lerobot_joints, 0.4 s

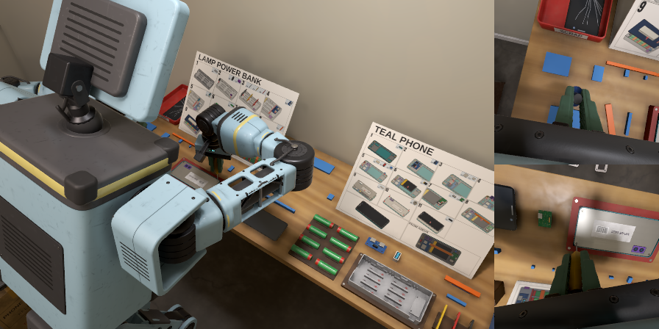R joints 103 19 -98 103 80 -81 -118, 424 -33 86, 0 1 -100, -39 92 1, 13. L joints 58 69 -55 130 46 -75 59, 434 318 86, 43 0 -90, 0 -100 0, 10. Torso joints 454. Base. Camera -218 -632 1075, 54 40 -75, 59 -81 -1
{"right_j1.pos": 103.0, "right_j2.pos": 19.3, "right_j3.pos": -97.9, "right_j4.pos": 103.1, "right_j5.pos": 80.4, "right_j6.pos": -81.1, "right_j7.pos": -117.8, "right_grip.pos": 12, "left_j1.pos": 58.3, "left_j2.pos": 69.3, "left_j3.pos": -55.1, "left_j4.pos": 130.0, "left_j5.pos": 45.9, "left_j6.pos": -74.9, "left_j7.pos": 58.7, "left_grip.pos": 9, "t1.pos": 454.5, "forward.pos": 0.0, "left.pos": 0.0, "turn_left.pos": 0.0}

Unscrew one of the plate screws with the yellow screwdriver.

{"right_j1.pos": 104.3, "right_j2.pos": 18.9, "right_j3.pos": -99.6, "right_j4.pos": 103.0, "right_j5.pos": 81.4, "right_j6.pos": -79.6, "right_j7.pos": -135.0, "right_grip.pos": 0, "left_j1.pos": 58.4, "left_j2.pos": 69.3, "left_j3.pos": -55.1, "left_j4.pos": 130.0, "left_j5.pos": 46.0, "left_j6.pos": -75.0, "left_j7.pos": 58.6, "left_grip.pos": 0, "t1.pos": 454.0, "forward.pos": 0.0, "left.pos": 0.1, "turn_left.pos": 0.0}
